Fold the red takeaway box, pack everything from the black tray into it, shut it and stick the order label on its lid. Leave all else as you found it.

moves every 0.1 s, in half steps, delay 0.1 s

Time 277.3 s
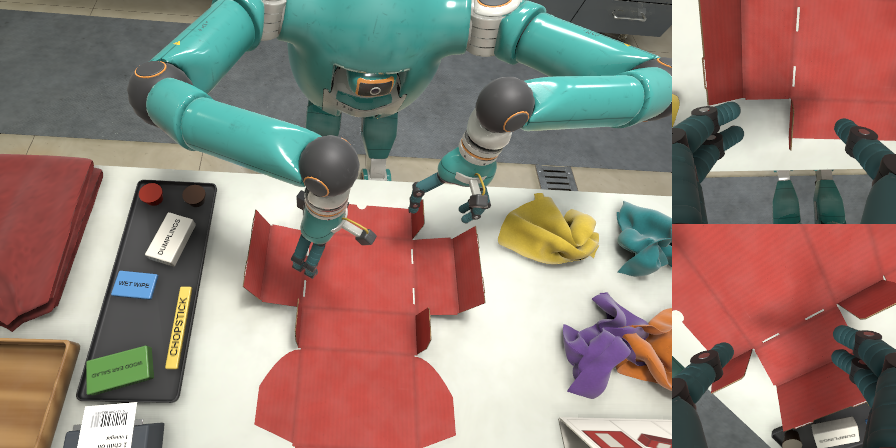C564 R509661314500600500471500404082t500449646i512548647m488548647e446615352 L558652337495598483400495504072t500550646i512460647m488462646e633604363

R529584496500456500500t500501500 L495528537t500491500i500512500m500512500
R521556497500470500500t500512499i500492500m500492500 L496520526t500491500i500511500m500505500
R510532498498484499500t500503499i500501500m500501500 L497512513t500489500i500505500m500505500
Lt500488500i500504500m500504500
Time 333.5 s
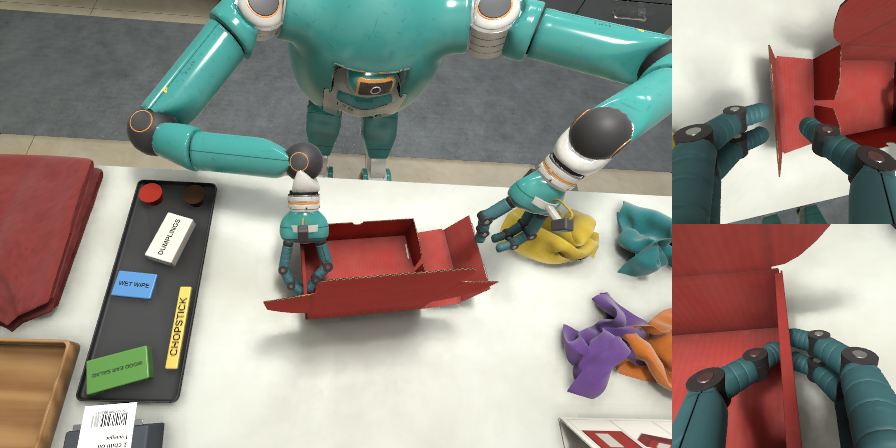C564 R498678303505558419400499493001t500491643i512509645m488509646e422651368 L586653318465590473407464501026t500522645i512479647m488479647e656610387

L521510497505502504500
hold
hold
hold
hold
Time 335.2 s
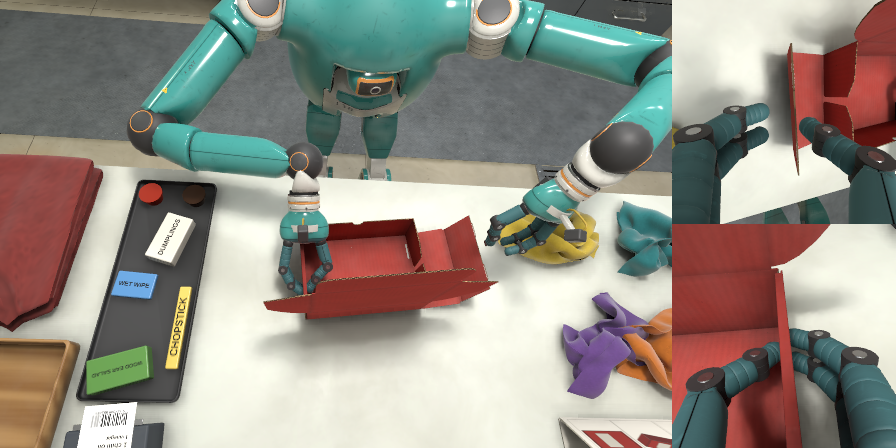C564 R498678303505558419400499493001t500491643i512509645m488509646e422651368 L587654318464590475407463502026t500522645i512479647m488479647e657615387

hold
hold
L521524491504500511500t500505500i500495500m500495500
L539548485508502525500t500512500i500488500m500488500
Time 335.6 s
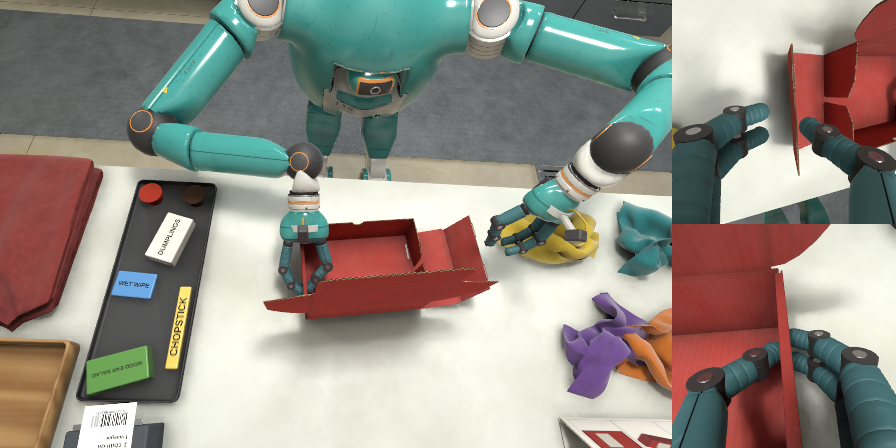C564 R498678303505558419400499493001t500491643i512509645m488509646e422651368 L588654318463589475407462502026t500522645i512479647m488479647e658616388

L538564480507502529500
L522570477505502528500
L490566478502504528500
L461554478500504531500
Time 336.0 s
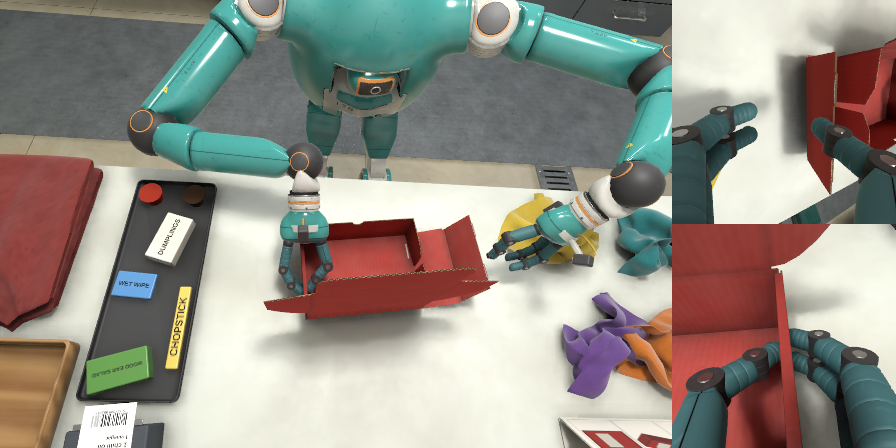C564 R498678303505558418400499493000t500491643i512509645m488509646e422651368 L593668314444581480418443501048t500533645i512468647m488468647e660623391

L446530480499506541500
L440512484498508548500
L442504485497506550500
L442502485495506546500
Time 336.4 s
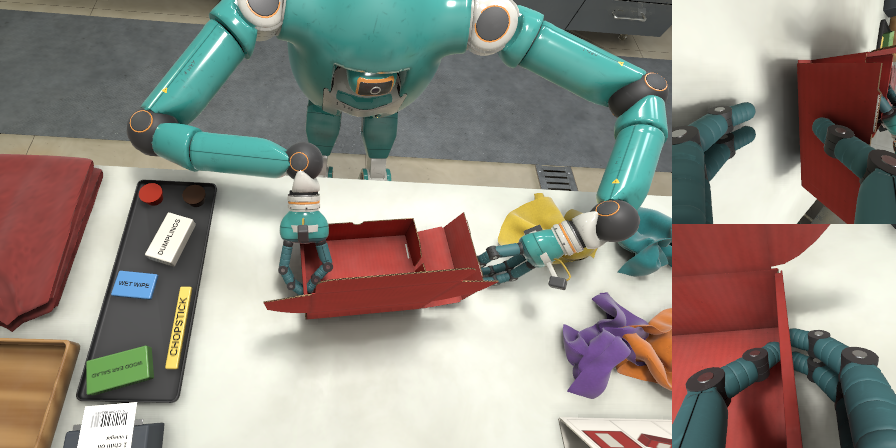C564 R498678303505558418400499493000t500491643i512509645m488509646e422651368 L581673310420558483440420506049t500534645i512467647m488467647e657637387

L443498483491504529500
L445492485487502510500
L446486486478498495500
L448482487469496484500
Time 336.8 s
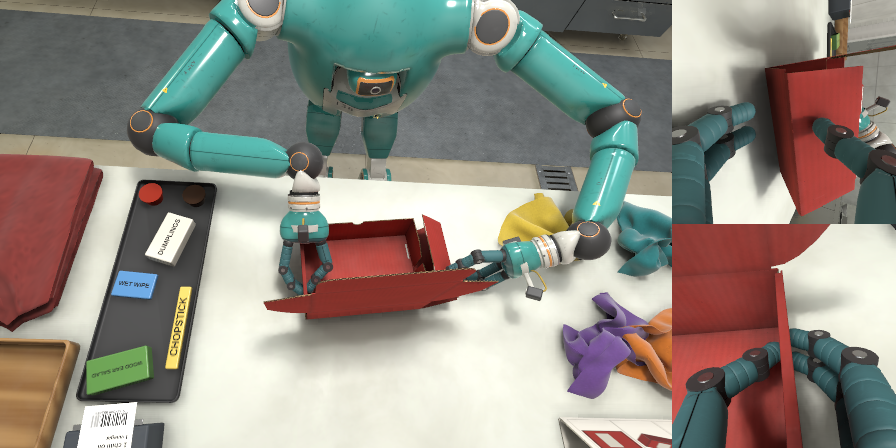C564 R498678303505558418400499494000t500491643i512509645m488509646e422651368 L569671306411542481455412515049t500534645i512467647m488467647e654644383

L451480493463492476500
L456482497458490472500
L465488501464490477500e502442491
L473496504473490482500
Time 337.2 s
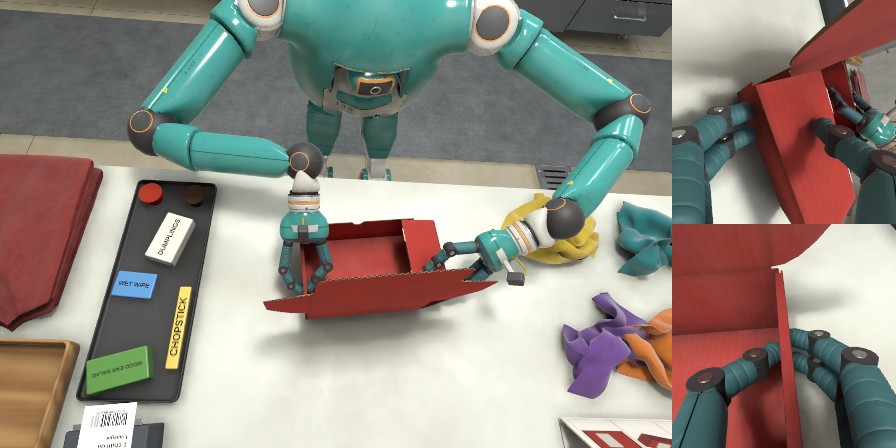C564 R498678303505558418400499494000t500491643i512509645m488509646e422651368 L559668305421549463439429535050t500534645i512466647m488467647e654634381

L478502505477492483500
L476506506479492482500
L478512507480490483500
L482514506483486486500i500502499
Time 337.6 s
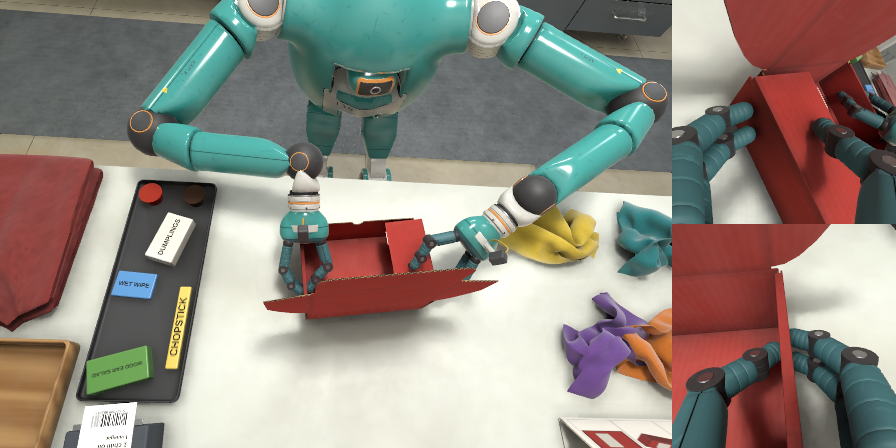C564 R498678303505558418400499493000t500491643i512509645m488509646e422651368 L554668306431551449428444541051t500534645i512466647m488467647e653631379

L490510502491488489500i500502499
hold
L500502497498500499500i500501500
hold
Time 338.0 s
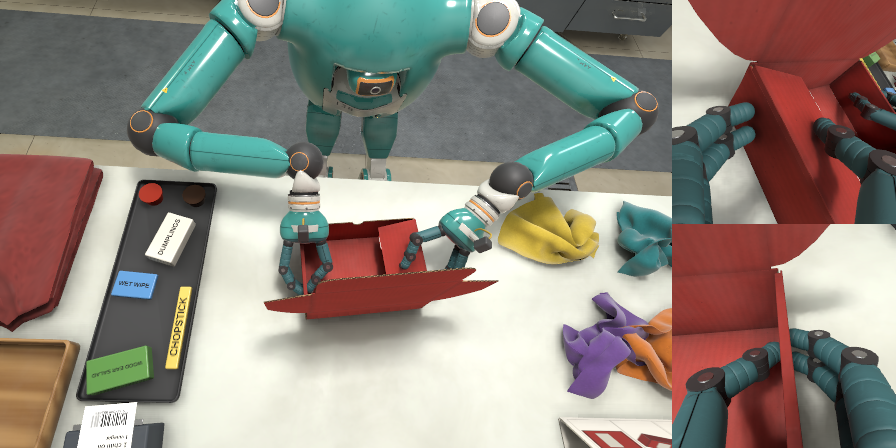C564 R498678303505558418400499493000t500491643i512509645m488509646e422651368 L552670307438552441422451540050t500534645i512467646m488467647e652634379

Lt500498500i500501500m500502500
L501502498500496494500t500494499i500504499m500505499
L506502500498490490500i500504500
L502506504494480482500t500494499i500504500
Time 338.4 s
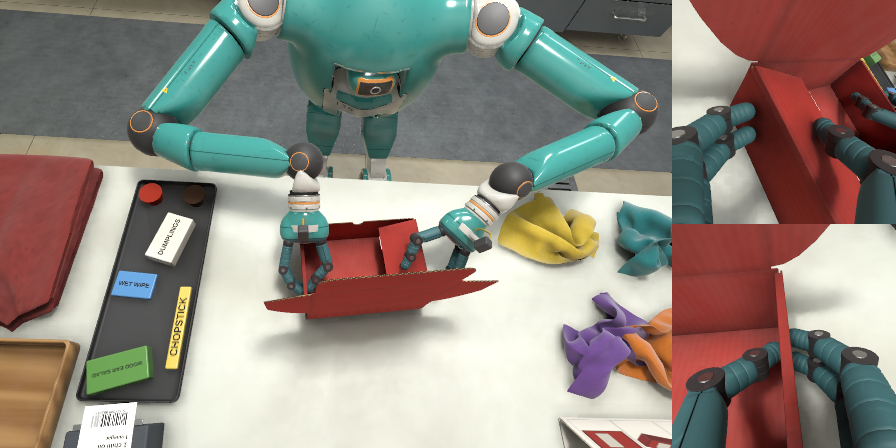C564 R498678303505558418400499494000t500491643i512509645m488509646e422651368 L553670307441553439419455538045t500531645i512469646m488470646e652635379

L493512505491474474500i500504500m500503500
L487514502489468470500t500495500i500505500m500504500e450532450
L486516501490462468500t500494499i500505499m500505499
L487514500492460469500t500493499i500506499m500505499
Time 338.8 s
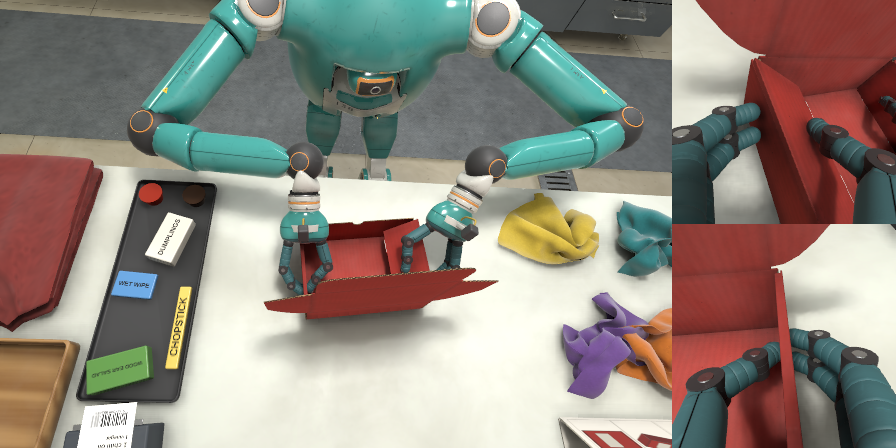C564 R498678303505558418400499494000t500491643i512509645m488509646e423651368 L552672308465558426406473523037t500527645i512473646m488473646e642642369

L488512498493462471500t500493499i500506499m500506500
L491510498496468473500t500494499i500507499m500507499
L492508501498472477500t500494499i500507499m500508499e427502456
L493506502499482486500t500493499i500508499m500508499e451492471
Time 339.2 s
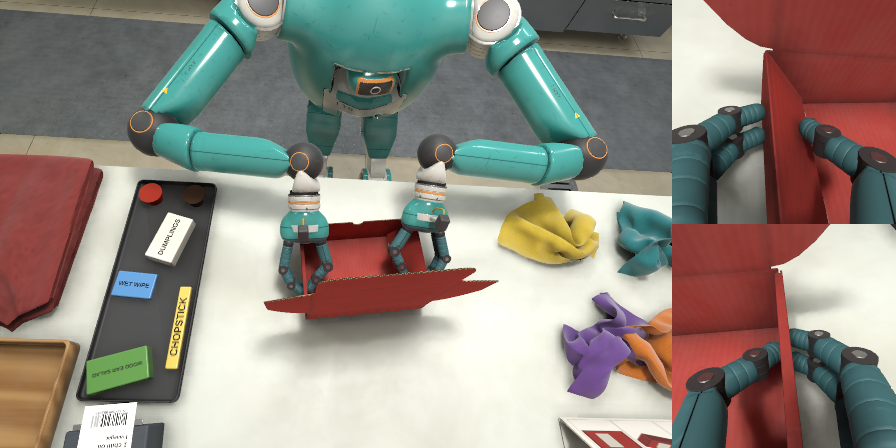C564 R498678303505558418400499494000t500491643i512509645m488509646e423651368 L551674308502558418400495495024t500519643i512478646m488478646e624646358

L494504500500494494500t500496499i500506499
Lt500501500i500504499m500505499
Lt500503501i500502499m500503499
Lt500504502i500501500m500502500
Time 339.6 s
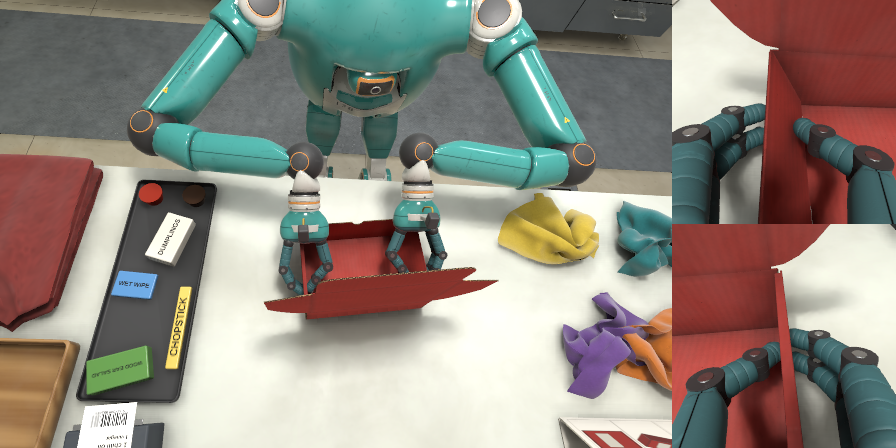C564 R498678303505558418400499494000t500491643i512509645m488509646e422651368 L552674308506557418400498492022t500518643i512479646m488479646e622645356

L501502498501500498500t500497500i500507499m500508498
L511502499503496497500t500488496i500513496m500514496e504486498
L514502499501496496500t500487495e507484498
L508502499t500486494i500512496m500513496e506492500
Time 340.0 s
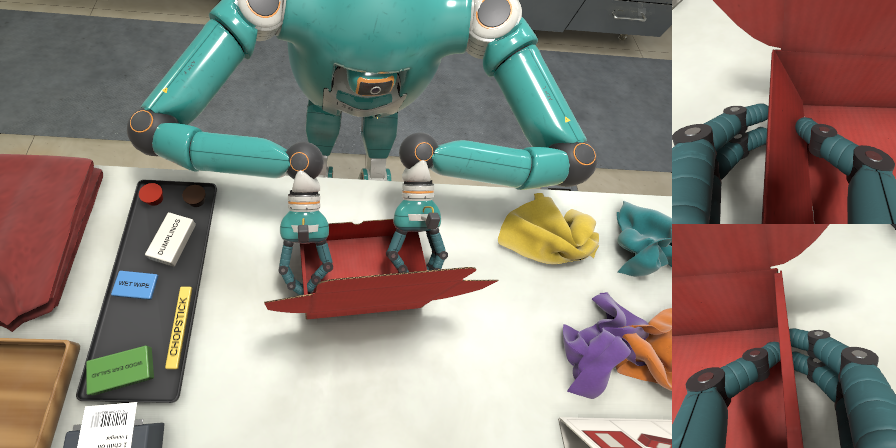C564 R498678303505558418400499493000t500491643i512509645m488509646e422651368 L553674308508557418401499490015t500516644i512484645m488484645e623643356

Lt500486495i500509498
Lt500486495i500509498m500510497
hold
L501500498t500487495i500509497m500510497
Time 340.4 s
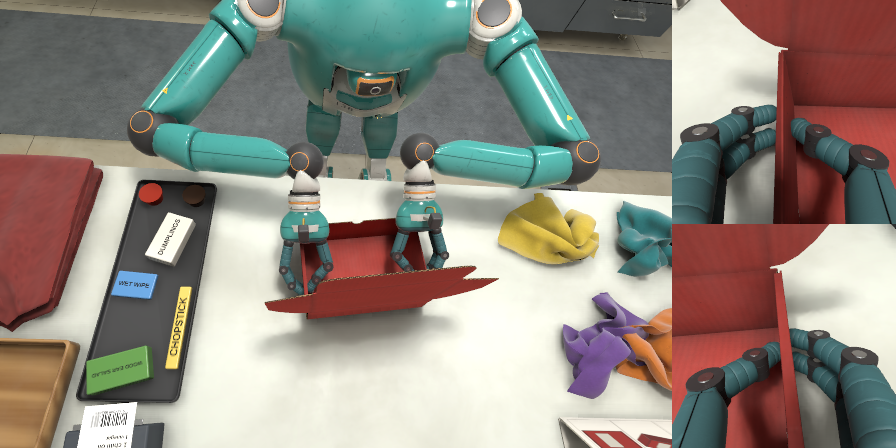C564 R498678303505557418400499493000t500491643i512509645m488509646e422651368 L554674308509557418401500489007t500512643i512488644m488488644e623643356

L504500498500498500500i500510497e501490498
L508498499501496498500m500510496e500484497
L507498498500496497500t500487494m500510496e500490497
L504502498t500484493i500509497m500510496
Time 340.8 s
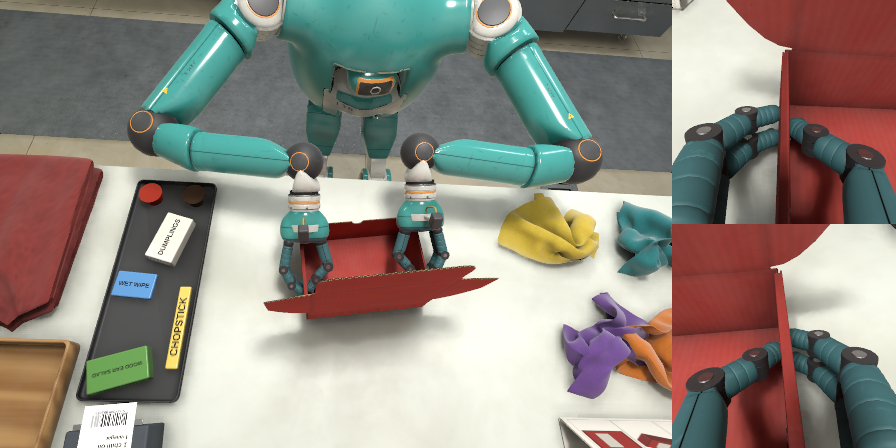C564 R498678303505557418400499493000t500491643i512509645m488509646e422651368 L555674308510557419401501488003t500511643i512491644m488491644e623641355

Lt500482491i500509497m500511496
Lt500481490i500511496m500512495
Lt500483491i500510496m500511495
Lt500485493i500508497m500510496
L501502498497498500500t500488495i500506498m500507498e500490497
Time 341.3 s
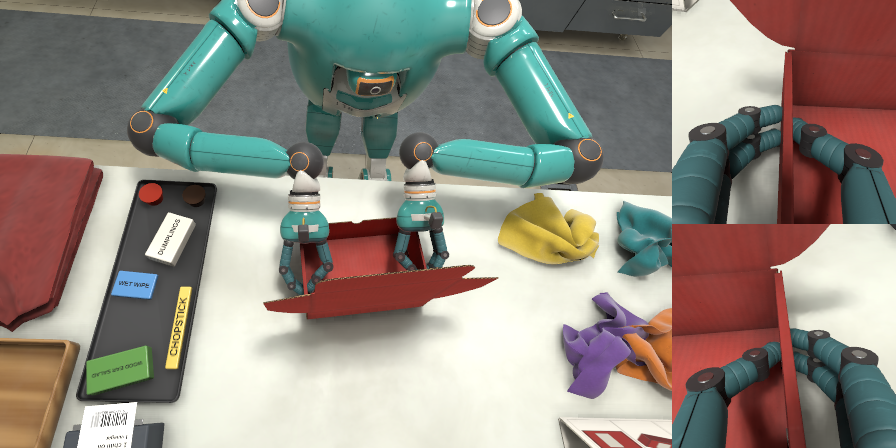C564 R498678303505557418400499493000t500491643i512509645m488509646e423651368 L555674308511557419401501487001t500510643i512492644m488492644e622641355

L501508498t500489495i500504498m500506498e498486496
L501514498t500490496i500504499m500505498e501492498
L501518498t500491496i500503499m500505498e498494499
L500524497t500492496m500504498e497494497
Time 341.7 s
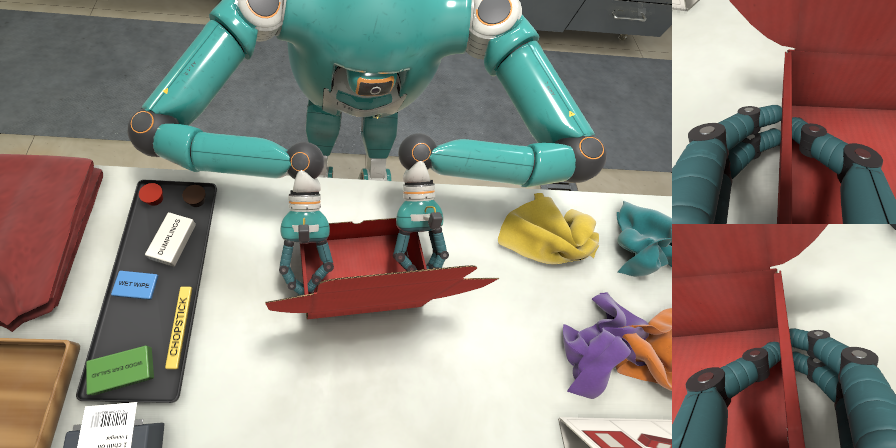C564 R498678303504557418400499494000t500491643i512509645m488509646e423651368 L555675308511556418401501487001t500510644i512491645m488492644e622638355

L500530497501500498500t500492497i500503499m500504499e497498497
L501536498t500493497i500504498e496504499
L501536498e494508498
hold
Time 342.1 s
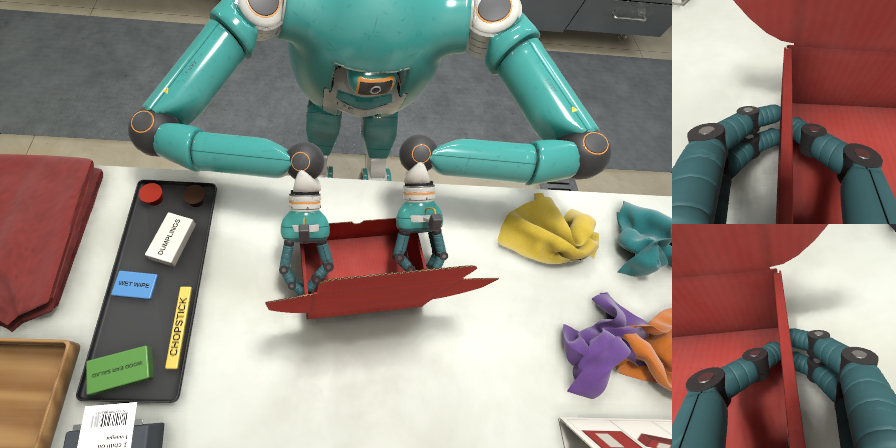C564 R498678303504557418400499494000t500491643i512509645m488509646e423651368 L555676308511558419401500487002t500510643i512490645m488490645e622635354

hold
hold
L503532497
L503534497
L503536497
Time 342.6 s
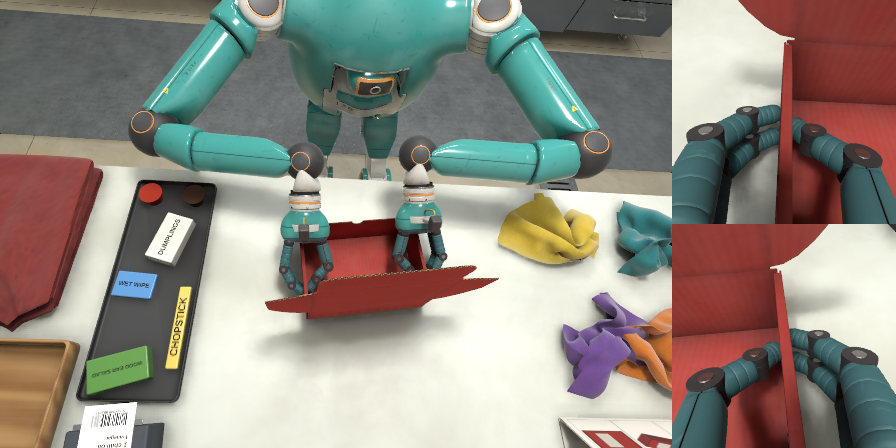C564 R498678303504557418400499494000t500491643i512509645m488509646e423651368 L554677308511560420401500487002t500510643i512490645m488490645e622635354

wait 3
Rt500514493i500486494m500486494 Lt500495498i500504499m500504498
Rt500505498i500495498m500495498 Lt500498500i500501500m500501500
Rt500499500i500501500m500501500 Lt500501500i500499500m500499500
Rt500498500i500502500m500502500 Lt500502500i500498500m500498500
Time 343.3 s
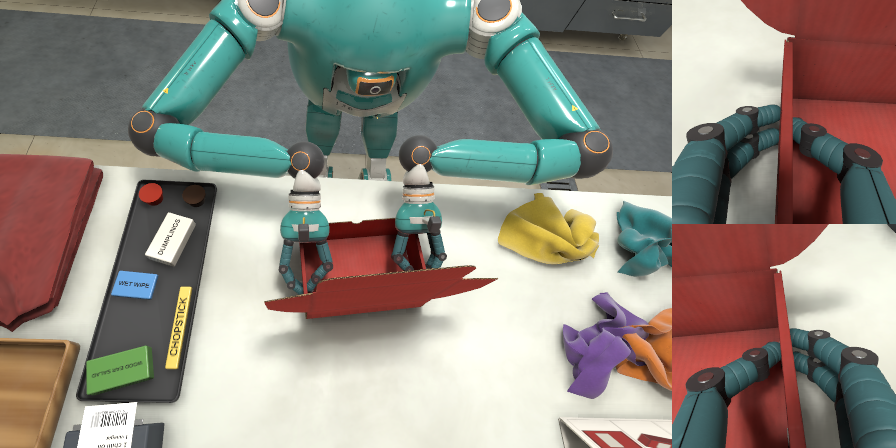C564 R498678303504557418400499494002t500491643i512510646m488510646e423651368 L554677308510561421401500487003t500510644i512490645m488489646e622635354

Rt500497500i500503500m500503500 Lt500503500i500497500m500497500
Rt500496500i500503500m500503500 Lt500504500i500496500m500496500
Rt500487501i500514500m500514500 Lt500512501i500488501m500488501
Rt500488502i500512500m500512500 Lt500512501m500489501
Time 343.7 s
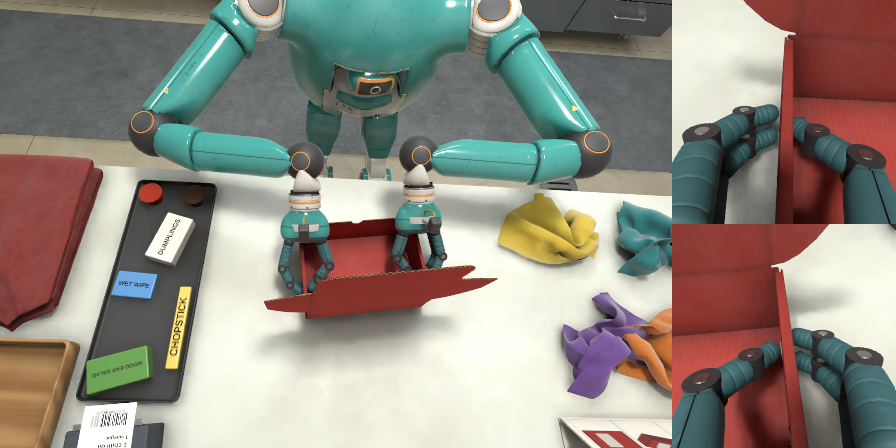C564 R498678303504558418400499494010t500487643i512514646m488514646e423651368 L554677309510561422401500487011t500514644i512486645m488486646e622635354

Rt500490501 Lt500509501i500491501m500491501
Rt500495501 Lt500505500
Ri500502501 Lt500502500m500498500
hold
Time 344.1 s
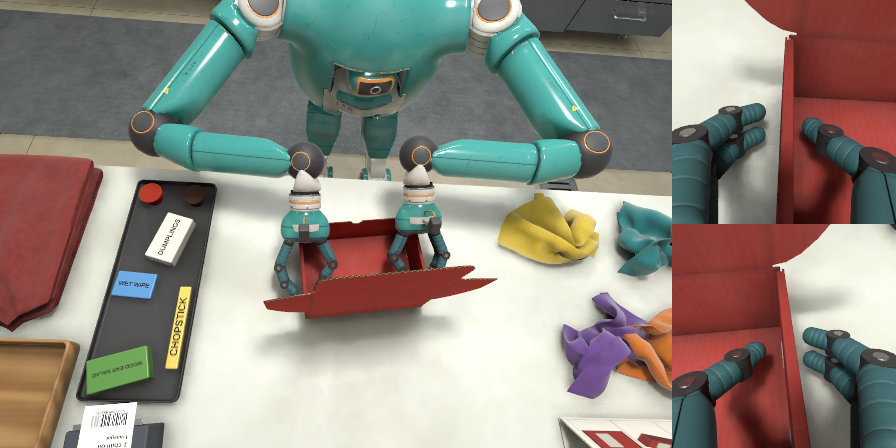C564 R498678303504557418400499494034t500474645i512525647m488525646e423651368 L554677309510561422401500487033t500526645i512475646m488475647e622635354

R494514498 L505528497
R494492508501500498500t500499500 L505514504490500497500
R492462519510500501500 L502492510495500496500
R490426533520498501500 L500462518500500497500
R483408548536496501500 L499436526506500500500
